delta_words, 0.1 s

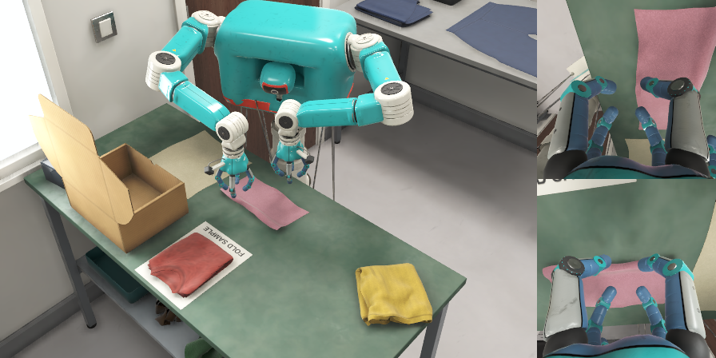R -131 1174 1358, -2 100 -1, 10 2 100, 47, tips 0 -33 123, 27 0 122, 0 27 122, -28 0 122. L 34 1170 1411, 1 100 1, -11 1 -99, 43, tips 0 31 122, 25 0 121, 0 -25 121, -25 0 121. Base. Camera 1257, -2 64 76, 100 3 0

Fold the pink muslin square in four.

R right 8 down 10 near 7 ccw 1 open 6t500499501i506500501m500506501r494500501 L left 6 down 10 away 7 ccw 1 open 10t500502501i508500502m500491502r492500501 B500500500
